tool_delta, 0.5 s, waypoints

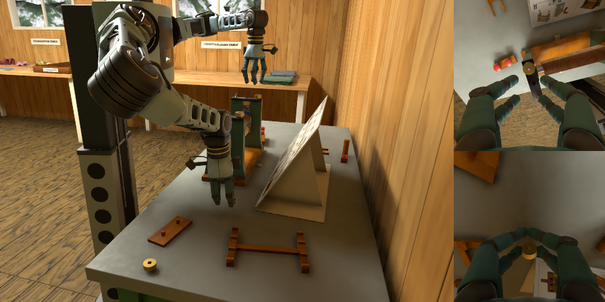R -4 436 769, 11 99 2, 4 -2 100, 0, tips 19 -9 127, 19 4 126, -19 18 131, -19 -18 131. L 108 182 1267, 0 100 0, -55 0 -84, 32, tips 19 24 131, 19 -24 131, -19 -23 131, -19 24 131. Base. Camera 481, 0 36 93, 100 -1 0

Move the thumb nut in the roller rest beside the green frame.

R525553480474536525500t500501500i500499499m500484494r500517494 L500500500500500500501t500501500i500500500m500500500r500500500 B500500500
